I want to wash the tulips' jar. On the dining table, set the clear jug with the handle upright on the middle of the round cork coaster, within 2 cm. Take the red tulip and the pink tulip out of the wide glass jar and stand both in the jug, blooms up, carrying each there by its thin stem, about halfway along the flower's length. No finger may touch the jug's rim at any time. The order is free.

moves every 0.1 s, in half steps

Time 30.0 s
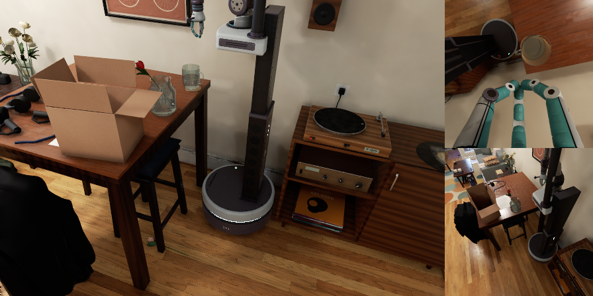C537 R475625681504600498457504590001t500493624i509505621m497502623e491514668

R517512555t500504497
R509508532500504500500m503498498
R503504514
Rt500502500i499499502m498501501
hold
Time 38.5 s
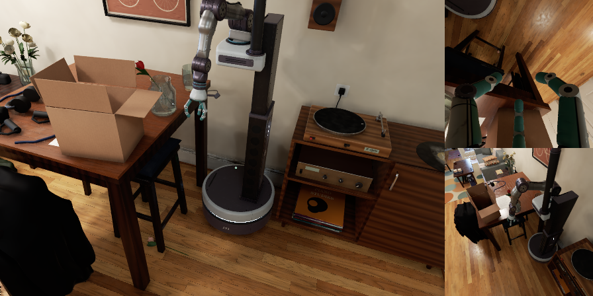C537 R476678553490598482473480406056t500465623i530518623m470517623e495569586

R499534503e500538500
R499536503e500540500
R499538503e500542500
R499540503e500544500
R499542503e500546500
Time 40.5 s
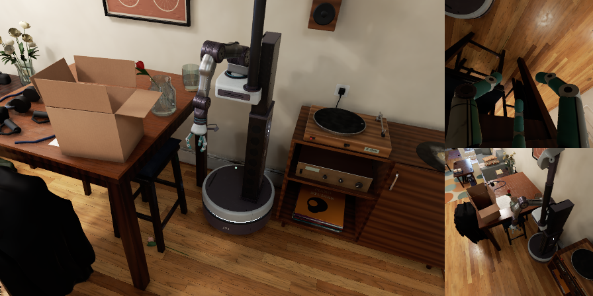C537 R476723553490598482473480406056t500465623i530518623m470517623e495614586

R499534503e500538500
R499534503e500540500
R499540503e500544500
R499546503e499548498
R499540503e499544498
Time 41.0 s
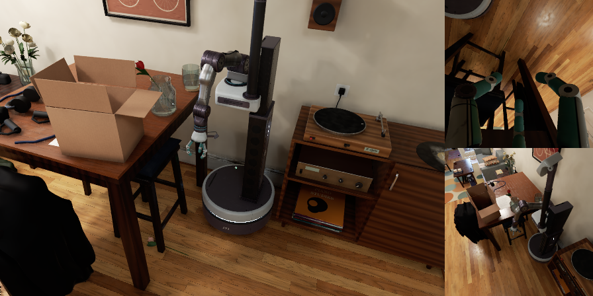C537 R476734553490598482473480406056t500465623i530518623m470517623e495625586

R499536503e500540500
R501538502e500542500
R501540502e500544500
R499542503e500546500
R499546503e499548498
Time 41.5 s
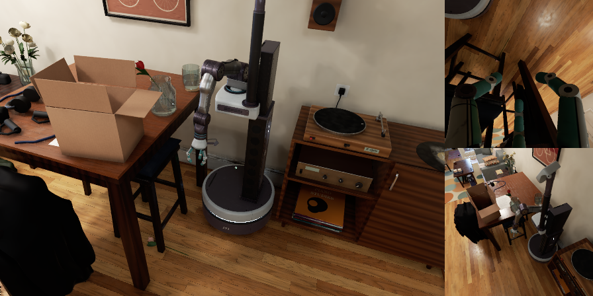C537 R476744553490598482473480406056t500465623i530518623m470517623e495636586

R499540503e499544498
R498536501e500540500
R499534503e500540500
R499532503e501536502
R501524502e501530502
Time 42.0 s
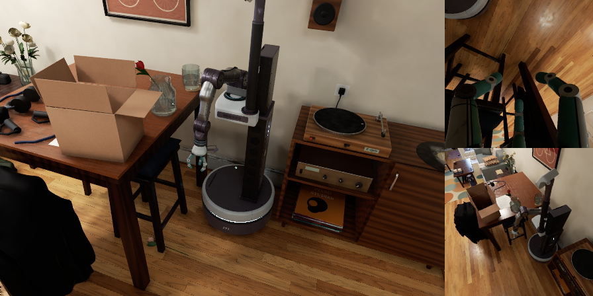C537 R476754553490598482473480406056t500465623i530518623m470517623e495646586

R501518502e500522500
R499510503e500514500
hold
hold
R500500500
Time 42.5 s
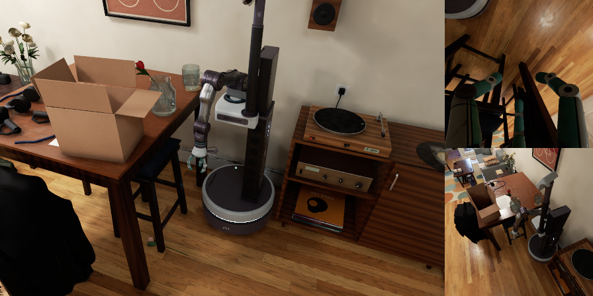C537 R476756553490598482473480406056t500465623i530518623m470517623e495649586

hold
hold
hold
R499504503
R499510503e499512498
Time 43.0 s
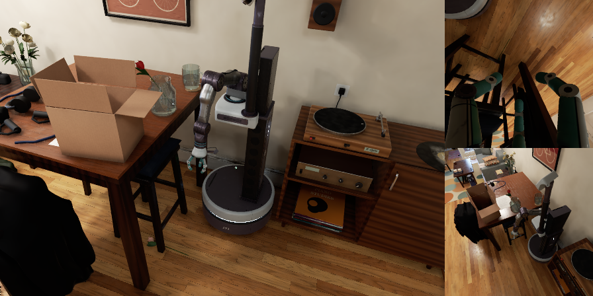C537 R476756553490598482473480406056t500465623i530518623m470517623e495649586

R499516503e500520500
R499522503e500526500
R499528503e500530500
R499534503e499538498
R501540502e499544498
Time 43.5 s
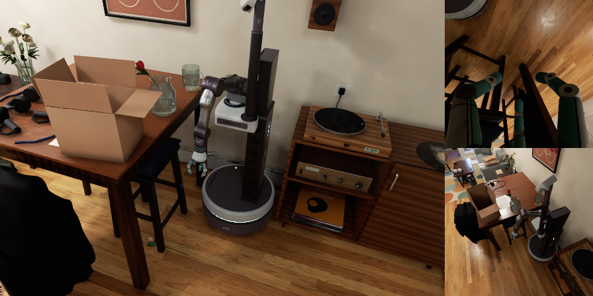C537 R476764553490598482473480406056t500465623i530518623m470517623e495656586

R501546502e499548498
R499552503e498554497
R499548503e498552497
R499542503e499544498
R500538500e499542498
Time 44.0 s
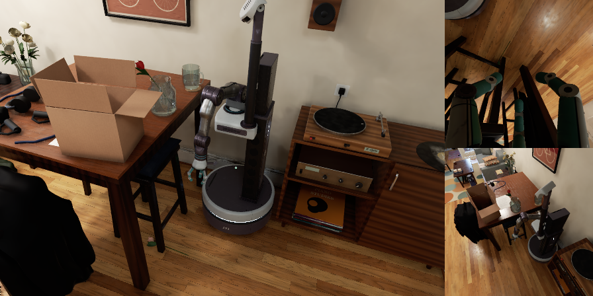C537 R476777553490598482473480406056t500465623i530518623m470517623e495668586

R500536500e500540500
R501536502e500540500
R499536503e500540500
R499540503e500542500
R499542503e499546498
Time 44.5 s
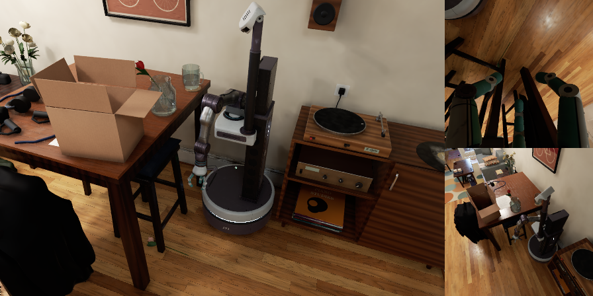C537 R476787553490598482473480406056t500465623i530518623m470517623e495679586

R499542503e499544498
R500536500e500540500
R500538500e500542500
R499540503e500542500
R499540503e500542500
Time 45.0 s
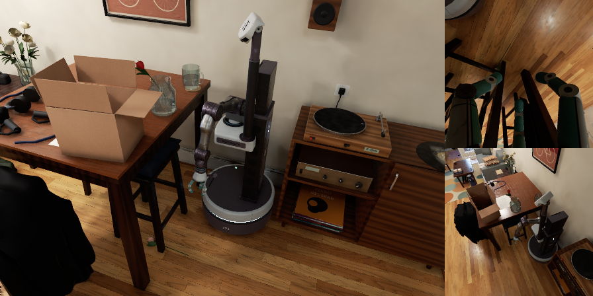C537 R476798553490598482473480406056t500465623i530518623m470517623e495690586

R501542502e500544500
R501542502e500546500
R499544503e500548500
R498546501e499548498
R498540501e499544498
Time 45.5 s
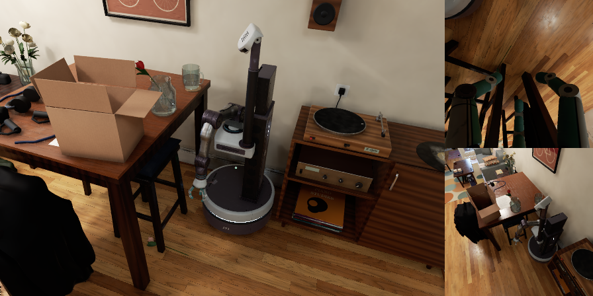C537 R476810553490598482473480406056t500465623i530518623m470517623e495702586

R501536502e500540500
R501540502e500544500
R500542500e500546500
R498544501e500546500
R499544503e499546498
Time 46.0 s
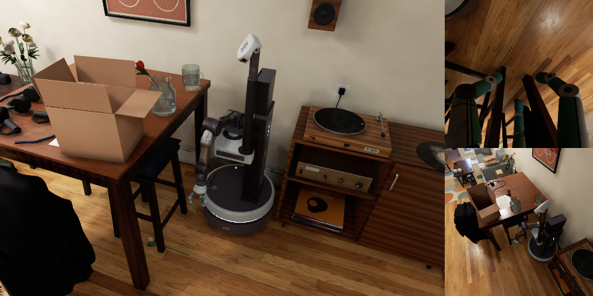C537 R476821553490598482473480406056t500465623i530518623m470517623e495713586

R499542503e499544498
R501538502e500540500
R500538500e500542500
R500540500e500544500
R499544503e499546498
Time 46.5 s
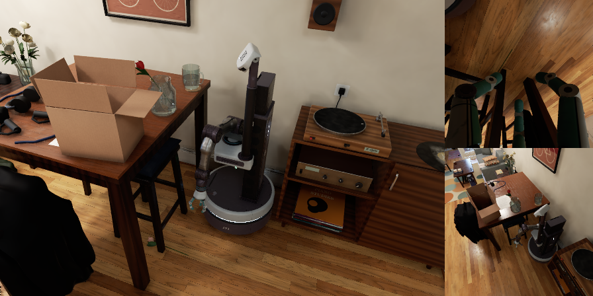C537 R476832553490598482473480406056t500465623i530518623m470517623e495724586

R499540503e500542500
R500540500e500542500
R500540500e500544500
R501542502e500544500
R499542503e500544500
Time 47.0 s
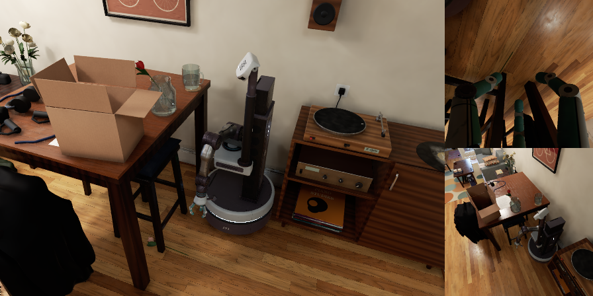C537 R476843553490598482473480406056t500465623i530518623m470517623e495735586

R498542501e500544500
R500542500e500544500
R501538502e500542500
R501532502e501536502
R498526501e501530502
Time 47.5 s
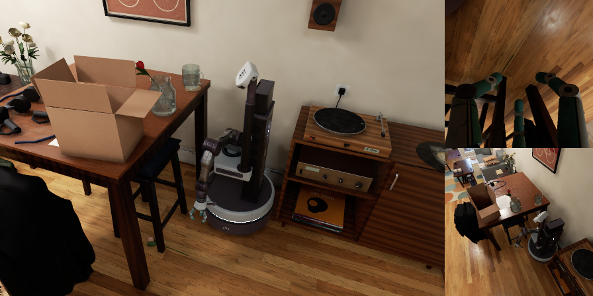C537 R476854553490598482473480406056t500465623i530518623m470517623e495746586

R498520501e501524502
R500512500
R501506502
hold
hold
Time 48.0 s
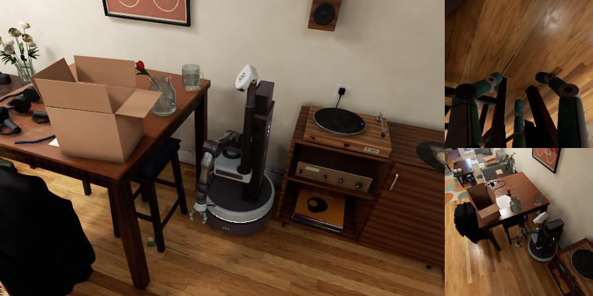C537 R476856553490598482473480406056t500465623i530518623m470517623e495749586

hold
R500502500
R500508500e500512500
R498520501e500524500
R499532503e500536500
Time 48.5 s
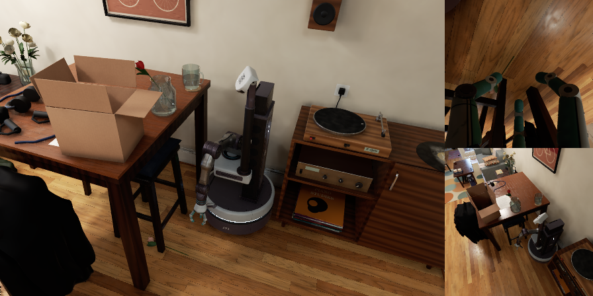C537 R476859553490598482473480406056t500465623i530518623m470517623e495751586

R501542502e499544498
R500552500e498554497
R500552500e498554497
R499546503e499548498
R501540502e500542500
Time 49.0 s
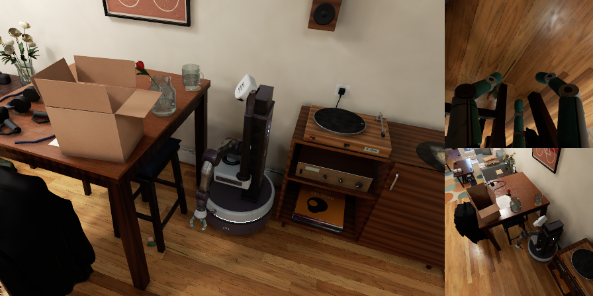C537 R476872553490598482473480406056t500465623i530518623m470517623e495764586

R500540500e500544500
R500544500e499548498
R498542501e499544498
R498536501e500540500
R500538500e500542500
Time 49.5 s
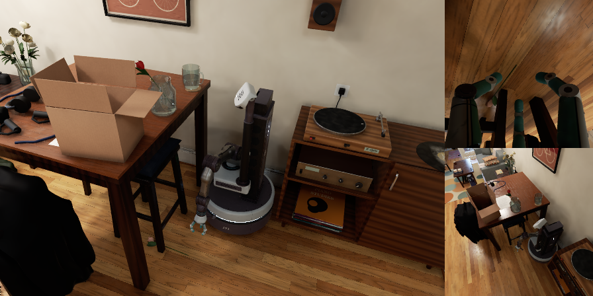C537 R476883553490598482473480406056t500465623i530518623m470517623e495775586

R500540500e500544500
R500544500e500546500
R501544502e500546500
R501542502e500544500
R498534501e501538502
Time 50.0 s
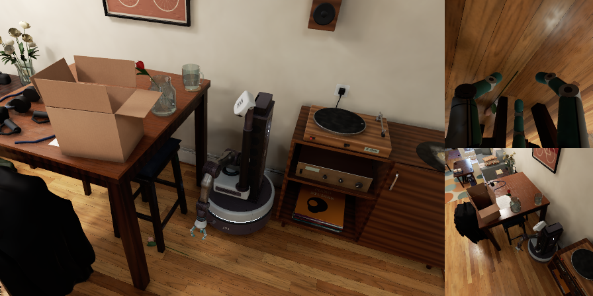C537 R476894553490598482473480406056t500465623i530518623m470517623e495786586

R498524501e501530502
R500512500
hold
hold
hold
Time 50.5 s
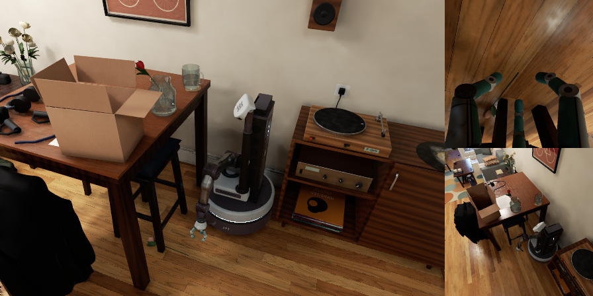C537 R476897553490598482473480406056t500465623i530518623m470517623e495790586

hold
R492506502497506499500t500509500i492495500m508496501
R483512503496516500500t500512500i489494500m510494501
R471518502492528498500t500511500i490494500m510494500
R462524501489538497500t500503499i495497498m505497498
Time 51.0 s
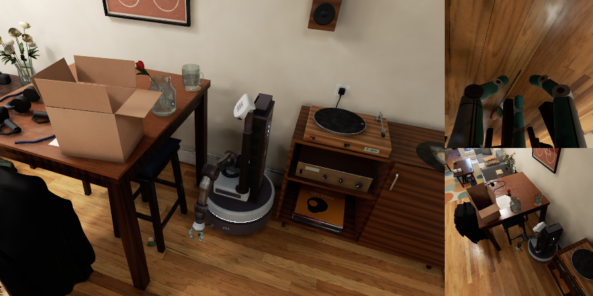C537 R472900553488597480459476412034t500476623i521512623m479512623e493792586

R454528500489542497500t500503500i497498500m503498500
R451532502489544497500t500503499i496497498m504497498
R449532503486546496500t500502501i499500501m501500501
R449532503486546496500t500502499i496498499m504498499
R449532503486544496500t500499501i501500501m499501501
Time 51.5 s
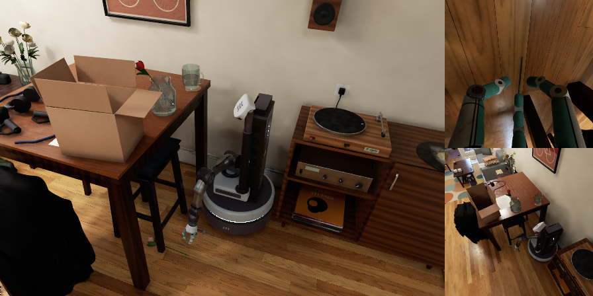C537 R459908553482595476426470439027t500479622i517510622m483510622e486802588

R449532503485544497500
R448532502485544497500t500499501i502501501
R448530502484544495500
R451530502484542495500
R454528503485540497500
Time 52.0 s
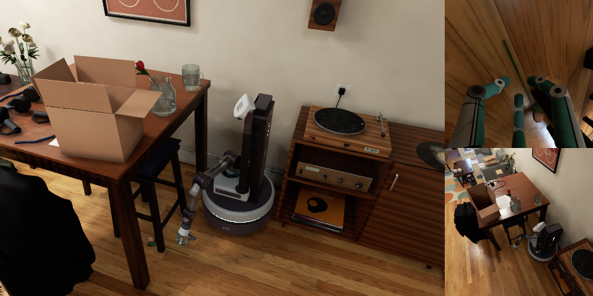C537 R446917553475592471408468478030t500478623i519511623m481511623e480813591

R463522503487530498500
R474514503492520498500
R488506502495510498500
hold
hold
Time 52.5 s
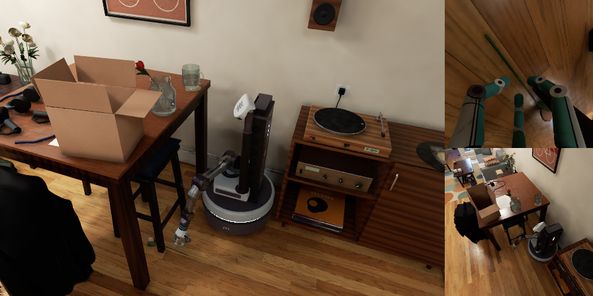C537 R441920553472591470405468492030t500478623i519511623m481511623e478819592

R498500501500500500500
hold
R495504503502500499500
R487512505503500498500
R478522510505500497500
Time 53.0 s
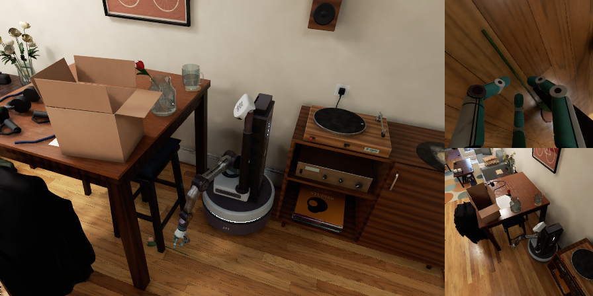C537 R439922554473592472405470491030t500478623i519511623m481511623e478821593

R470530512509500495500
R473532508507500496500
R481528504503500498500
R489522501
R493518499500500500500
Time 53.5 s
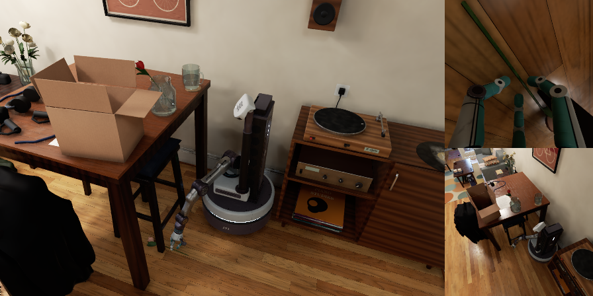C537 R434929555476594476404473490030t500478623i519511623m481511623e477833596

R495512498
R497508499
hold
hold
Rt500503501i495497500m504498500
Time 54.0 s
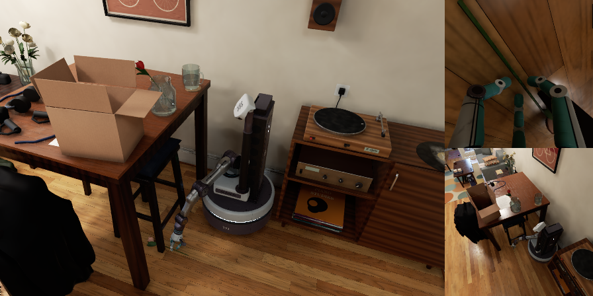C537 R434930555476594477404473490029t500480622i519511623m481511623e478836597

hold
Rt500503501i495497500m504498500
Rt500503501i495497500m504497500
Rt500503501i495497500m504498500
Rt500504501i495497500m504497500
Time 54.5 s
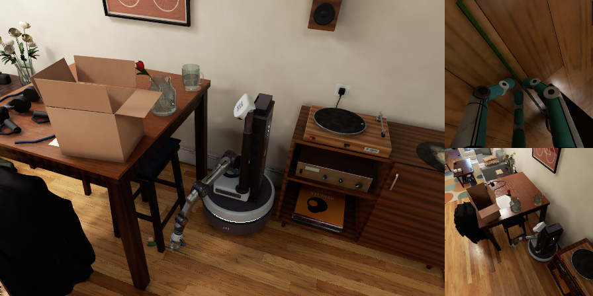C537 R434930555476594476404473490014t500486623i511506624m487507623e478836597

Rt500504501i495497500m505497500
Rt500504501i495497500
Rt500504500i495497499m505497500
Rt500505500i494497499m505497500
Rt500505500i499500499m505497500
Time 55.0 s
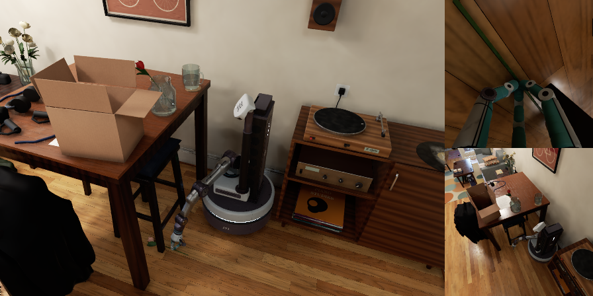C537 R434930555475594476404473490001t500493623i506504624m493504624e478837597

Rt500505500m505497499
Rt500502499i495497498m503498498
Rt500504497i490494495m507496495
Rm508496495
hold
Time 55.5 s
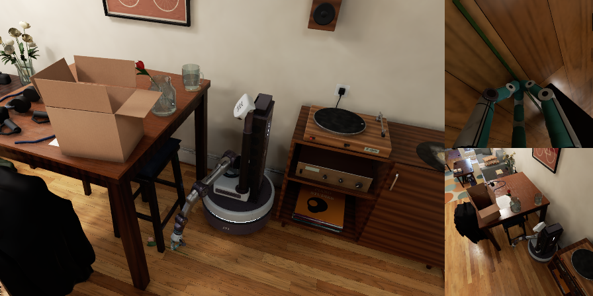C537 R434930555475594476404472490000t500494623i506503624m494503624e478837597

hold
R505502502503500496500
R512502498506498494500
R519502496506498494500
R523502496504498495500t500505498m508495495
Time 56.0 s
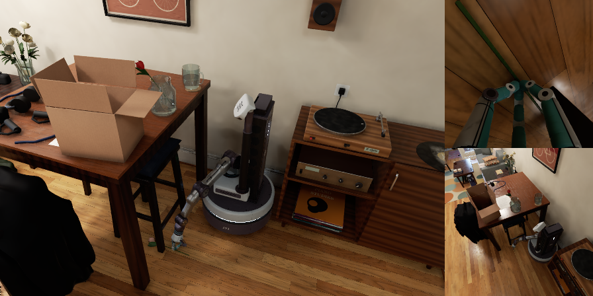C537 R436930554479595479404476489000t500494623i506503624m494503624e478838597

R526504497503500494500
R528504496
R528504496503500496500
R527504494504500495500t500504497
R527504494503500494500
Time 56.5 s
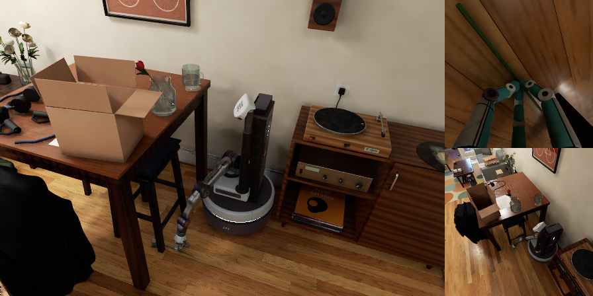C537 R442930553482596481403480489000t500495623i506503624m494503624e480836594

R526504497504500495500
R518504499
hold
Rt500505497i489494494m509495494
hold
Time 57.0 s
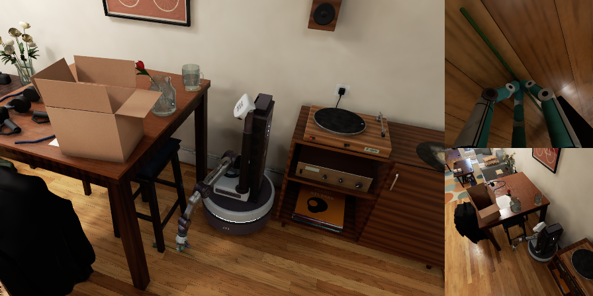C537 R444930552484597482402481488000t500494622i506503623m494503624e481835593

R508504502
R519504501501498497500
R530504500503498496500
R536504498504500495500
R540506498503500494500
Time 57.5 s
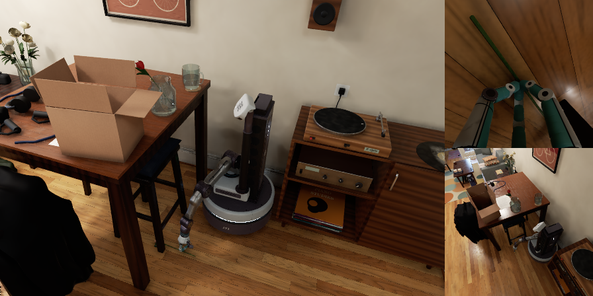C537 R449930552486597483402483488000t500495622i506503624m495503623e482833591

R545506498503500494500
R546504497505500493500
R549504493t500505498
R550504490504498495500
R551504490504498495500
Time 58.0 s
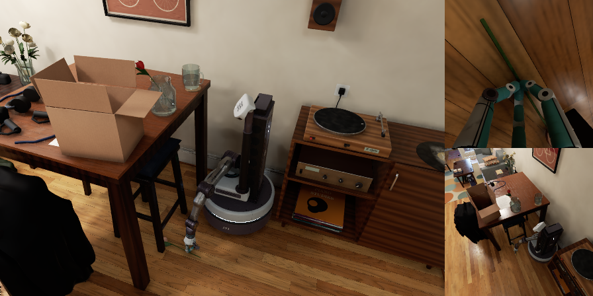C537 R460930550490598486402488487000t500495622i506504624m494503623e486829587

R552504487503500496500t500502499i493496496m505497497
R554504486503500496500
R554504486503500496500
R552504487503500496500i493496497
R552504487504498495500
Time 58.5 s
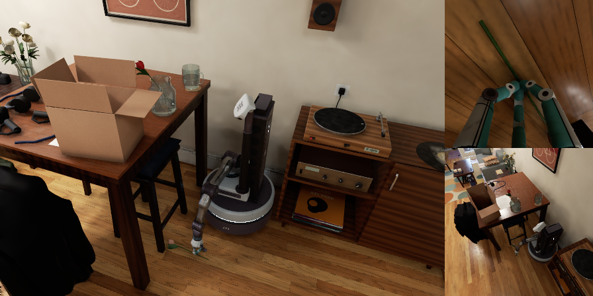C537 R472930546493599487401491488000t500494623i506503624m494503623e492827583

R553504489
R553504489503500496500
R554504486503500496500
R552504487504498495500
R547504490
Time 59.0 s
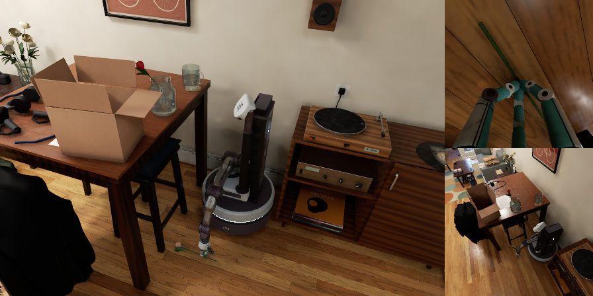C537 R484930542496599490401494486000t500494623i506503624m494503623e500827580

R541504491
R527504494502500499500
R513504499
hold
hold
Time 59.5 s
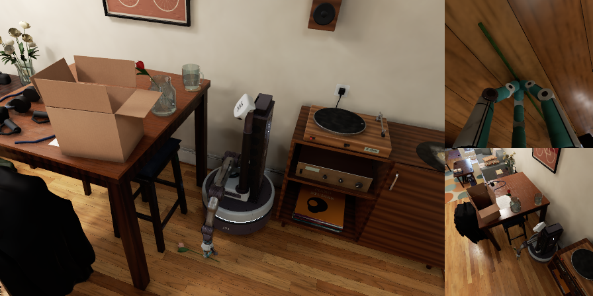C537 R488930541496599490401495487000t500494623i506503624m494504623e503827578

hold
hold
R504490503
R504476503
R500466500500492500500
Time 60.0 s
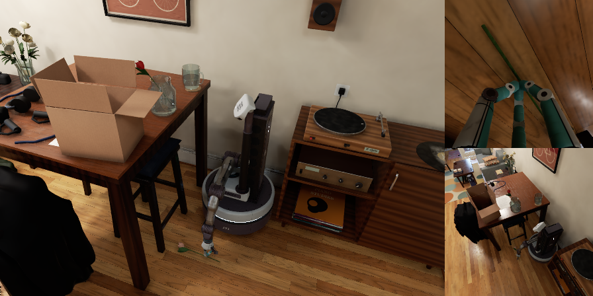C537 R489927542496599490401495486000t500494623i505503624m494503623e503824578

R495464503503482501500
R487472505504466503500
R482484505505450504500
R479490507506438503500
R475492509506432503500
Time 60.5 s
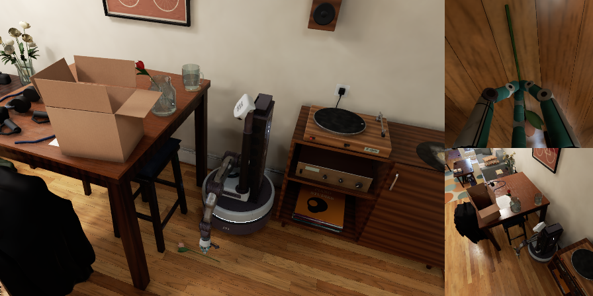C537 R485922543497600493416494447000t500494623i505503624m494503623e500819578

R474492507506430503500
R474490507505430502500
R477492508505438502500
R482492505503448501500
R487494505503462501500
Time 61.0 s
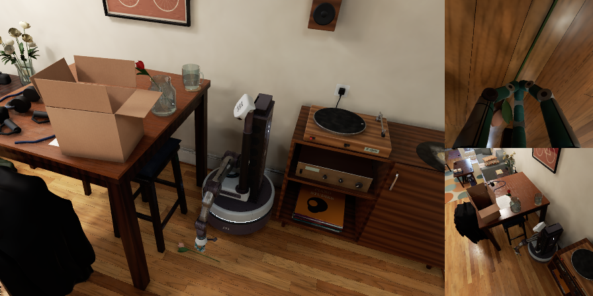C537 R479920545498600497457496410000t500494623i505503624m494503623e497819580

R490496503503476501500
R497498502502488499500
R500500500500496500500
R501500502
hold
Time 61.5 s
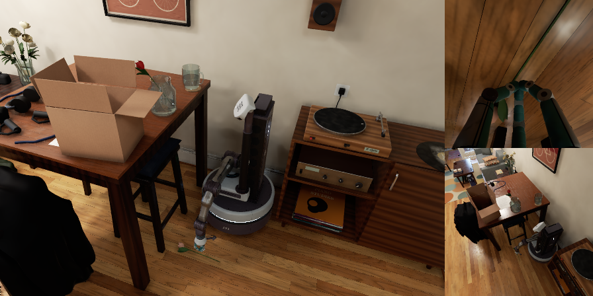C537 R478920545499600497464497407000t500494623i505503624m494503623e496819580

hold
hold
hold
R499498498
hold
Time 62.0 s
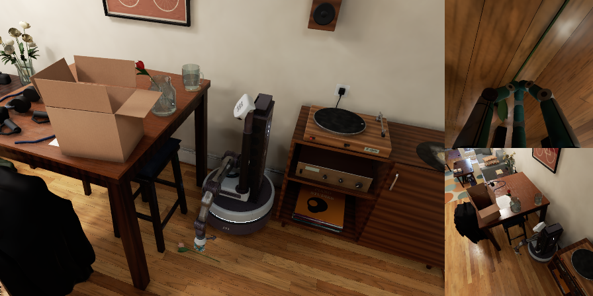C537 R478919545499600497464497407000t500494623i505503624m494503623e496819580

R501498497
hold
hold
hold
Rt500499500i497498498m502499499
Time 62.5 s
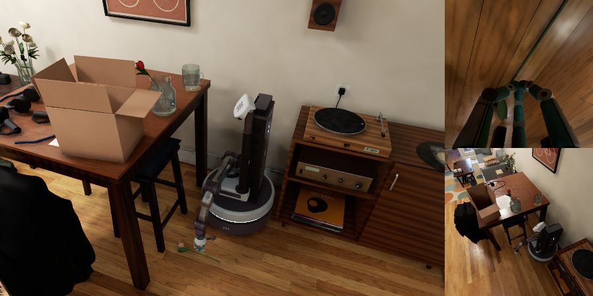C537 R478919545499600497464497407000t500494623i505503624m494503623e496819580

Rt500484505i511507503m488507504
Rt500461506i533519505m469518506
Rt500447501i547527501m455526502
Rt500459498i539523499m458524497
Rt500474495i528516494m471517494
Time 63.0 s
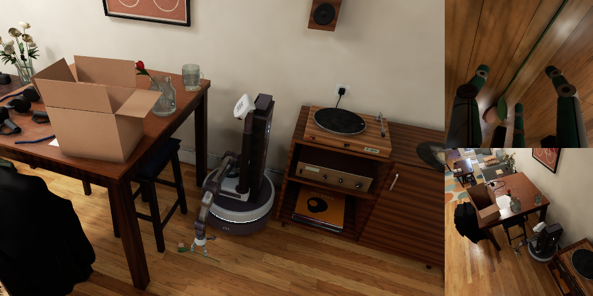C537 R478919545499600497464497407102t500440626i549528627m451529627e496819580

Rt500487496i515509495
Rt500492497
hold
R499500503t500502500i498499499m502499499
R493508504t500514500i490494500m510494500
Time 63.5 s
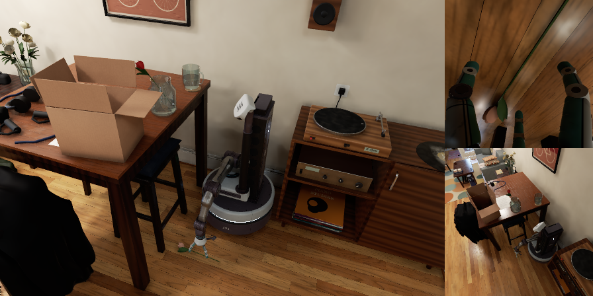C537 R478920545499600497464497407119t500433623i557533623m443533624e496819580

R484520504502502499500t500513500
R476530506t500510499i491495499m509495499
R473532508502502499500t500506499i491495499m509495499
R475532509502502499500t500505500i490494500m509495500
R477528508502502499500t500505500i489494498m510494499
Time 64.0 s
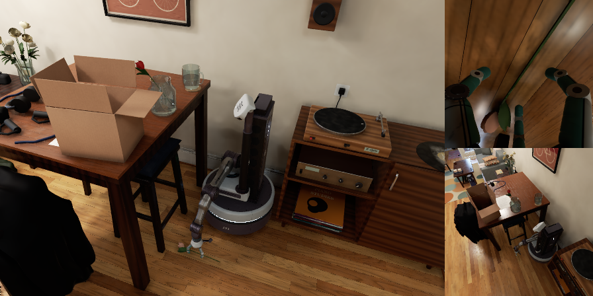C537 R472928547500600500463500407085t500448623i541524623m458524623e493830583

R484518504t500506500i489494494m511494495
Rt500507500i489494491m510494492
Rt500508498i489494490m511493489
Rt500508496i490494493m510494492
Rt500509494i491495497m510494496
